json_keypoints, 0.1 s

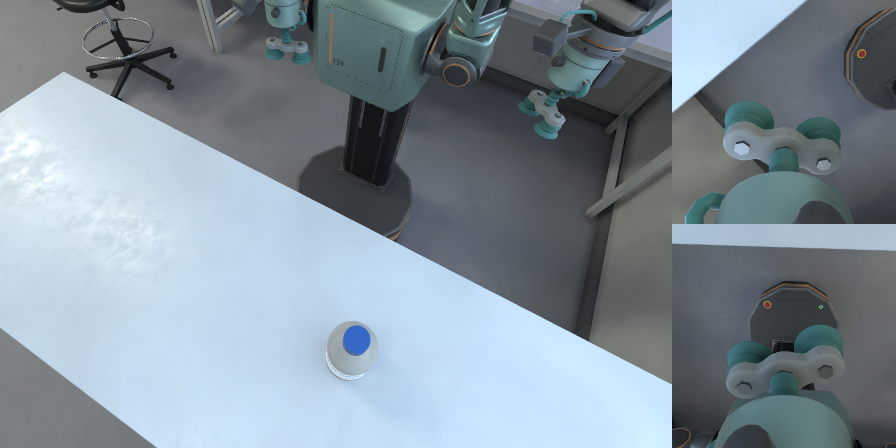R 453 6 1211, 4 6 -100, 28 -96 -5, 40. L 419 406 1250, 14 -2 -99, -78 -62 -10, 40. Camera 887 325 1589, -45 -20 -87, -49 87 5
{"right": {"points": [448.6, -1.5, 1330.5, 444.6, 34.8, 1212.3, 461.3, -22.8, 1209.3]}, "left": {"points": [402.7, 408.2, 1368.5, 395.8, 387.6, 1246.7, 442.5, 424.8, 1252.5]}}

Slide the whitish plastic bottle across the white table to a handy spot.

{"right": {"points": [449.0, -2.2, 1330.6, 444.9, 34.1, 1212.4, 461.6, -23.4, 1209.4]}, "left": {"points": [426.9, 402.6, 1339.0, 440.6, 380.1, 1218.1, 489.8, 411.1, 1232.8]}}
